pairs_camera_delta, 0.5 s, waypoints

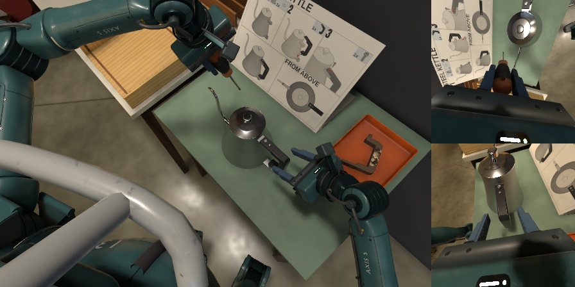R 179 45 663, -46 -28 84, 74 -65 19, 59. L 11 -177 579, 35 17 92, -76 62 18, 33. Base. Camera 782, -11 -39 -91

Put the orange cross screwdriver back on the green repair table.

R: position x=+31 y=+18 z=-56 rotation rx=-0.1 ry=+0.0 rz=+0.0 | L: position x=-42 y=-18 z=+79 rotation rx=-15.1 ry=+6.5 rz=-55.5 grip=-32 | base forward=+0 left=+0 turn_left=+0.0
